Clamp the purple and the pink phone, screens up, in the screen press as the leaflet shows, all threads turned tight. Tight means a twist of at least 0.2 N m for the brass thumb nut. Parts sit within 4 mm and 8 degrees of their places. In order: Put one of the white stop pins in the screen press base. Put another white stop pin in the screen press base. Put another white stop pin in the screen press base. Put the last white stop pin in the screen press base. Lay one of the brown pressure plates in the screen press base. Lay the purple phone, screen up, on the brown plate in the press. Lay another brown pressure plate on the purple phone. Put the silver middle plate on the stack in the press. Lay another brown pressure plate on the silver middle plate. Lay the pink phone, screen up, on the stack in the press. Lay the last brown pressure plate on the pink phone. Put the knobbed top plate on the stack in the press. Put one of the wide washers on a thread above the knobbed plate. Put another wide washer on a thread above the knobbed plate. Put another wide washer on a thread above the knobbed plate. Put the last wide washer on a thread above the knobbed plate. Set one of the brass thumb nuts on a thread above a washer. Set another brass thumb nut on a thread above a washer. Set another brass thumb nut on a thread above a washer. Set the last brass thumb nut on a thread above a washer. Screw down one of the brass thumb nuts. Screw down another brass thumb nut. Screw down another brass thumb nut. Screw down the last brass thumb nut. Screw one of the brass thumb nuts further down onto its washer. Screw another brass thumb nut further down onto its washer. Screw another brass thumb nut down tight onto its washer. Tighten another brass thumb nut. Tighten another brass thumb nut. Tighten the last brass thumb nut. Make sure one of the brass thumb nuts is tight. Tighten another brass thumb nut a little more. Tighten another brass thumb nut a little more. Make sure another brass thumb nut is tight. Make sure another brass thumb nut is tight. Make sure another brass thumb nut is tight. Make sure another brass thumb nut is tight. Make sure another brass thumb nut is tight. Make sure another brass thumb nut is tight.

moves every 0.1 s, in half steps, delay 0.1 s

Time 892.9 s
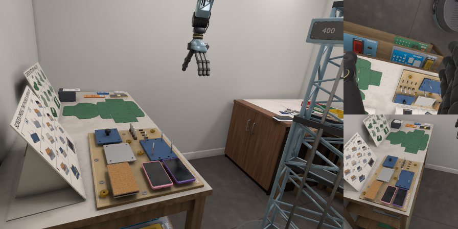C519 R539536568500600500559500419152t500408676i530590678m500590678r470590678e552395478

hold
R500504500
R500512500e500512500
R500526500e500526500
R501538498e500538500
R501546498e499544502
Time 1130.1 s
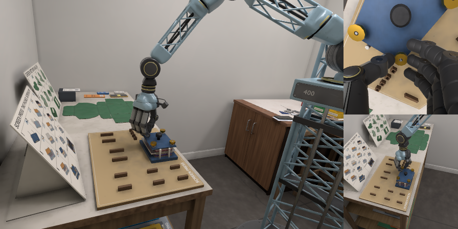C519 R481596467499600500437499423020t500478675i530518677m500521679r470518677e555437474

R500498500500606500500
R498498499500608500500
R498498499500608500500e490496450
R500498500498608499500
R500498500498610499500
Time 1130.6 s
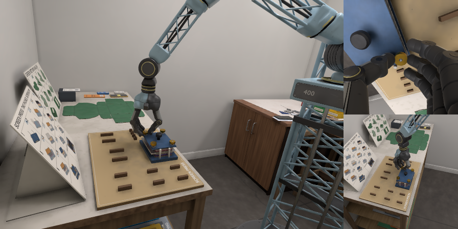C519 R481596467499600500401499511020t500478675i530518677m500521679r470518677e553435460

R500500500500610500500
R500498500500608500500
R500498500500606500500
R500500500501606498500t500505499m500493498
R500498500501608498500i500499500
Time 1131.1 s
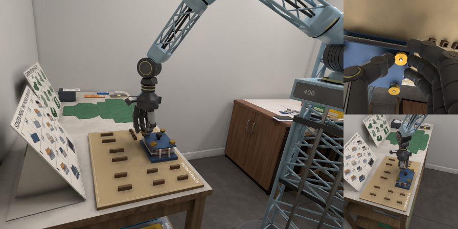C519 R481596467500600499466500594020t500478675i530518677m500521679r470518677e550437443

R500498500500608500500
R500500500500606500500r500499500
R500500500500602500500t500506498m500492497
R500500500500600500500
R500498500500600500500
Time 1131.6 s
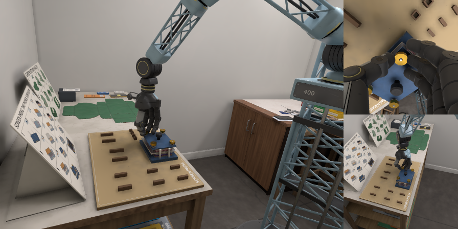C519 R481596467500600499560501580020t500478676i530518677m500521679r470517677e549441429

R500500500501598498500
R501500498501598498500e498520456
R501498498500598500500
R502500501500596500500
R501500498500594500500
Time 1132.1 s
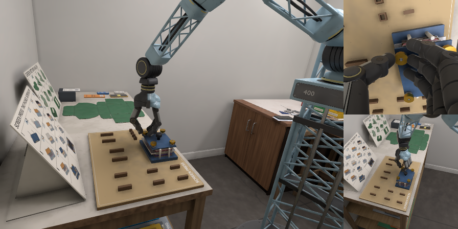C519 R481596467500600499600500500020t500478676i530517677m500521679r470517677e548446417

R501498498500586500500
R501498498500572500500
R501500498500550500500
R501500498500524500500
hold
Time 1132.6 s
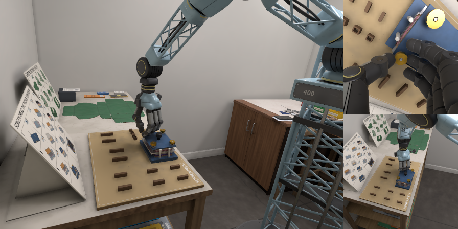C519 R481596467499600500580500440020t500478676i530517677m500521678r470517677e548450410

hold
R501498498t500505499m500494498
R500496500t500502500m500498500
R500494500t500499500m500501500
R500494500500496500500i500501500r500501500
R501488498500476500500i500502500m500501499r500502500
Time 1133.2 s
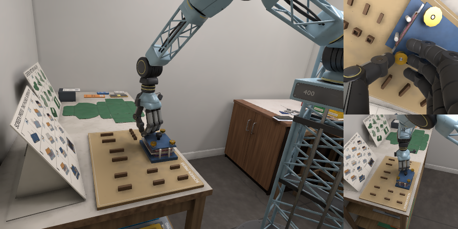C519 R481595467499600500580500440022t500477676i530517677m500522679r470517677e548450410

R502484501500452500500t500499500
R502480501500428500500t500497500i500504500m500503500r500504500
R502480501501412498500t500496500i500506501m500504500r500506501
R500476500500406500500t500496500m500503500r500506501
R498476499500406500500
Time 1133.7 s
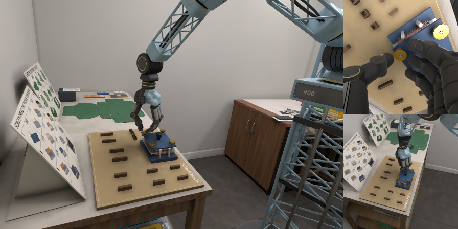C519 R481590467500600500600500495027t500474676i530522678m500525678r470522678e550441418

R500478500500404500500i500502500
R502488501500402500500
R503496503500402500500i500501500r500501500
R507500504500402500500
R509500502500402500500
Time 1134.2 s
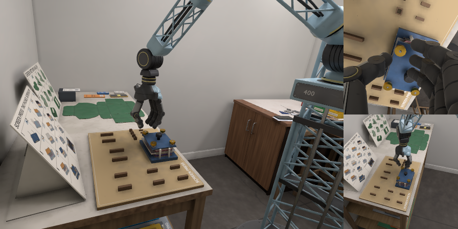C519 R481587467500600500572500569030t500472676i530525678m500526678r470525678e552435427

R513500503500402500500
R513498506500400500500
R516498509500400500500
R518500507500400500500
R519500508500398500500
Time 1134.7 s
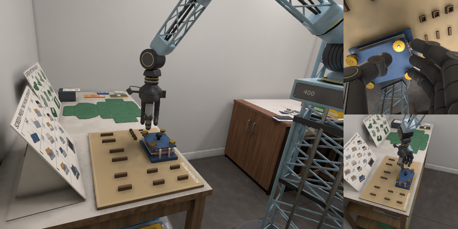C519 R485587468500600500478500598030t500472676i530525678m500526678r470525678e555429443

R522500508500396500500
R522500508500396500500
R523498509500396500500
R523498509498394499500
R523500509498392499500e520492572
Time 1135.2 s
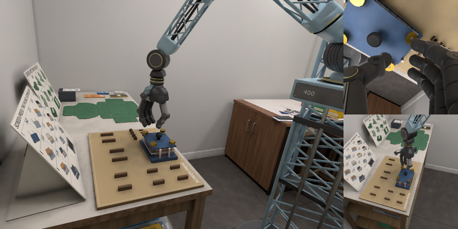C519 R491587471499600500407499537030t500472676i530525678m500526678r470525678e559425459

R522502511500392500500e520496572
R522500511500392500500
R522498508500392500500
R519498508500392500500
R518500507500392500500
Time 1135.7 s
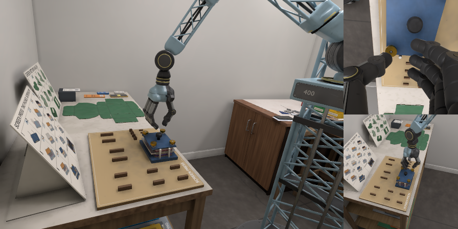C519 R496587473499600500420499440030t500472676i530525678m500526678r470525678e565424476

R518502507501392498500
R513500506501394498500
R510500503500396500500
R509502502500398500500
R504502501500398500500
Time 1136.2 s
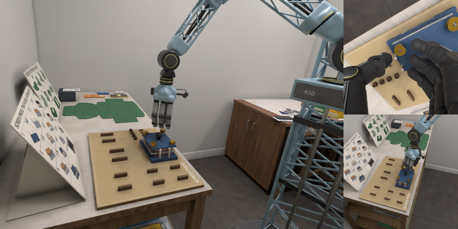C519 R500587475500600500507500400030t500472676i530525678m500526678r470525678e570426491

R501500498500400500500e517526560
R500502500500400500500
R502512501500402500500
R500524500500404500500
R498528499500406500500
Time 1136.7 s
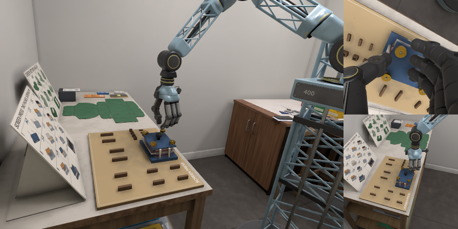C519 R500589475500600500584500446030t500472676i530525678m500526678r470525678e573435505

R500524500500408500500
R501520498500412500500
R501518498500422500500e505536534
R501516498500438500500e505532528
R500510500500464500500
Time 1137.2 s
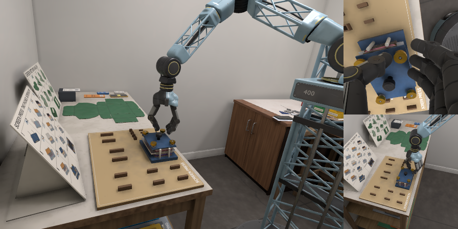C519 R500594475500600500598500517030t500472676i530525678m500526678r470525678e573443512

hold
hold
R500500500499500502500
hold
hold
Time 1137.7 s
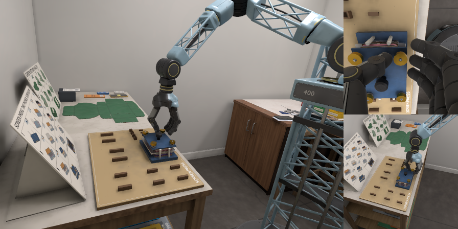C519 R500596475500600499594500533030t500472676i530525678m500526678r470525678e574446515

Rt500502500i500499500m500499500r500499500
Rt500505500i500496500m500495500r500495500
Rt500506500i500495500
Rt500505500m500495500r500495500
Rt500501500i500495500m500495500r500495500
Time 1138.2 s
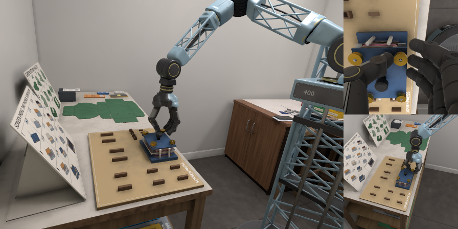C519 R500596475500600499594501533022t500476676i530521678m500522678r470521678e574446515

Rt500503499i500500499m500499500r500499500
Rt500506498i500499499m500498499r500499499
Rt500508497m500497498r500499499
R502500501500504500500i500499500
R502498501500522500500i500498500m500495499r500498500
R502498501500546500500m500495499
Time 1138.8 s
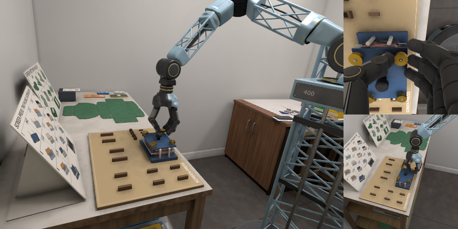C519 R500596475500600499595501530021t500478676i530519677m500522678r470518677e574445514

R502498501501568498500
R502498501500584500500e488476468
R502500501500592500500
R502498501500594500500
R503498500500594500500
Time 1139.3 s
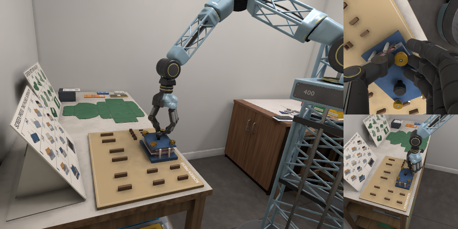C519 R500596475500600500593500462020t500478676i530518677m500521678r470517677e570439505

R503498500500596500500
R503498500500596500500e487478457
R501498498500598500500
R503498500500600500500
R501498498500602500500
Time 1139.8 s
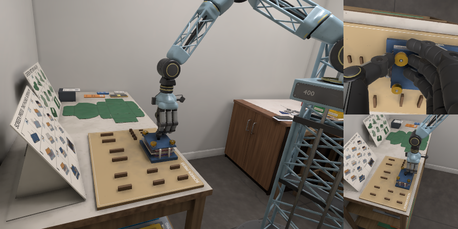C519 R500596475499600500528500404020t500478676i530518677m500522678r470517677e566433493

R501498498500602500500m500494498
R501498498498604499500
R501498498498606499500
R501498498500610500500
R500498497501612498500
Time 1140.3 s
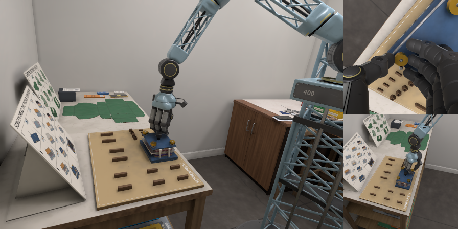C519 R500596475500600499445499417020t500478676i530518677m500522678r470517677e563429482

R500498497501614498500
R498498499500614500500
R498498499500614500500
R498496499500616500500
R498498499500616500500e489498446
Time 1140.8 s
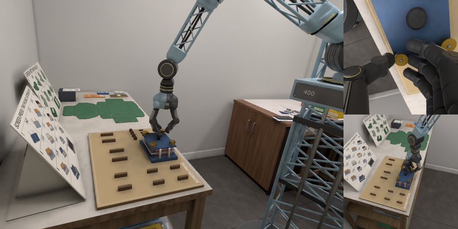C519 R500596475500600500402500519020t500478676i530518677m500522678r470517677e558427463

R498498499500614500500
R498498499500614500500
R498498499500614500500
R500498500500614500500
R499498502500614500500
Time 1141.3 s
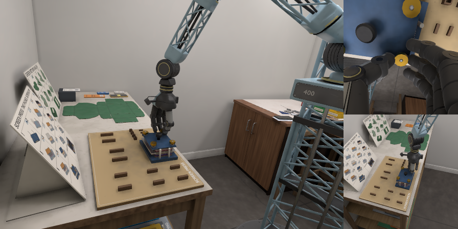C519 R500596475500600499470501595020t500478676i530518677m500522678r470517677e555428448

R499498502501612498500
R500498500501608498500e491512443
R500498500500606500500
R502498501500604500500
R502498501500600500500m500493498
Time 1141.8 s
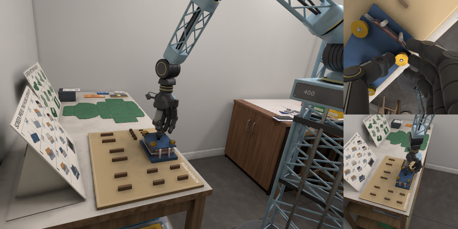C519 R500596475500600499566501575020t500478675i530518677m500522678r470517677e553432433

R500498500501598498500
R502498501501598498500t500506499
R501498498500596500500
R503498500500594500500
R502500501500592500500i500499500r500499500
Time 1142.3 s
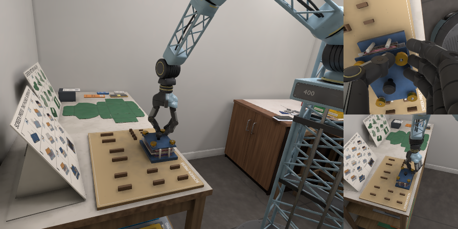C519 R500596475500600499600500493020t500478676i530518677m500522679r470517677e551438420

R500500500500586500500t500507498
R501500498500572500500m500493498
R503500500500550500500i500499500m500492498
R501498498501524498500
hold
